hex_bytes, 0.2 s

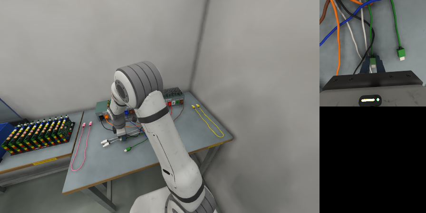R -229 628 444, 0 100 -1, 35 -1 -94, 17. Base. Camera 644, 0 64 77, 100 0 0

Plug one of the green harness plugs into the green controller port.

7038027647FE800845FFF800800800
